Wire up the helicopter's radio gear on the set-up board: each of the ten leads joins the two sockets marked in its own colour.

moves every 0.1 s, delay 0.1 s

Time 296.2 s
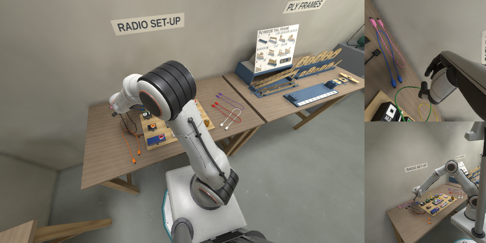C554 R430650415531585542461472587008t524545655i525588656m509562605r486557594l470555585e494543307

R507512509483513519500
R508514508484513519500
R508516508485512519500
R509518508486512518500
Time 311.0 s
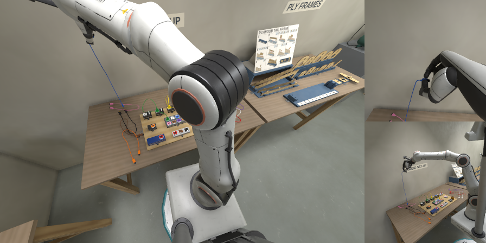C554 R398554410455584531493462592000t524552654i527581656m509564589r486561579l469559572e511532293

R506486504502501502500
R510480506503501502500
R512477508503502503500
R515478510503503503500
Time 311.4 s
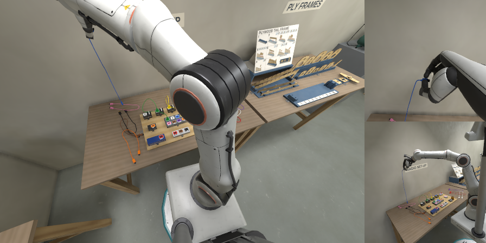C554 R401547413453581535497459591000t524552654i527581656m509564589r486561579l469559572e512532293

R519481512502503503500
R523482513502504502500
R527482514503505502500
R530480516503505502500
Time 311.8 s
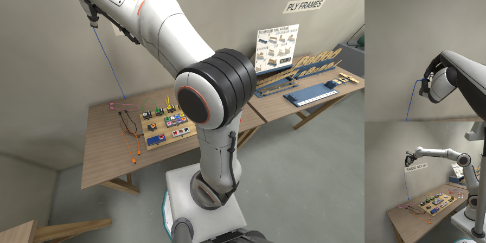C554 R409540419452579540502456590000t524552654i527581656m509564589r486561579l469559572e513532293

R534478519503506502500
R537478520503507502500
R540480520503508502500
R545482521502508502500
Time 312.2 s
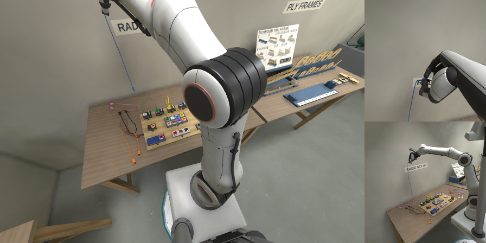C554 R426530429454575548513452587000t524552654i527581656m509564589r486561579l469559572e517531293

R547486521502508501500
R549491521502509500500
R550496520501509500500
R551500519500509500500
